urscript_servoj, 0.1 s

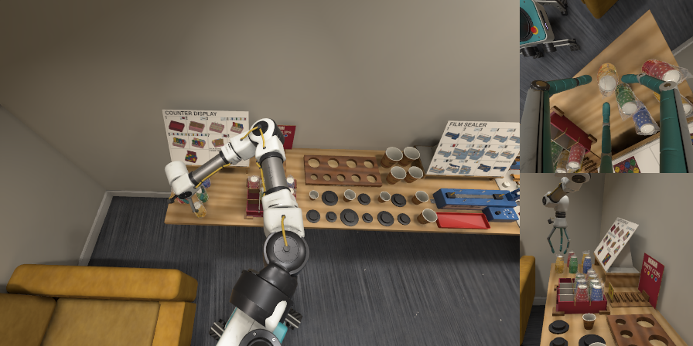R joints 89 58 -116 112 78 -66 98, 511 -300 132, 0 0 -100, 76 -65 0, 62, tips 0 -37 199, 33 19 200, -32 19 200. Torso joints 508. Base. Head -59 60. Camera 11 -68 1210, 26 -43 -86, -86 -52 0
servoj([1.5582, 1.0047, -2.0165, 1.9599, 1.3700, -1.1590, 1.7039])
rq_move(165)
set_thumb([0.000, -0.037, 0.199])
set_index([0.033, 0.019, 0.200])
set_middle([-0.032, 0.019, 0.200])
set_torso([0.508])
set_base([0.000, 0.000, 0.0000])
set_head([-1.0291, 1.0391])

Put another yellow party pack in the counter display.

servoj([1.5530, 1.0020, -2.0182, 1.9537, 1.3670, -1.1537, 1.7022])
set_thumb([0.000, -0.036, 0.199])
set_middle([-0.032, 0.018, 0.200])
set_base([0.000, 0.000, -0.0001])
